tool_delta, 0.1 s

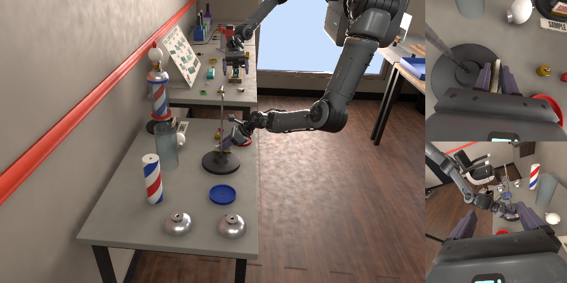R 108 492 1371, -2 31 -95, -100 9 5, 90. L 46 769 1170, -72 69 10, 14 0 99, 27. Base. Camera 822, 0 54 84, 100 0 0

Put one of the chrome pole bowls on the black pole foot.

L502501486500500500501
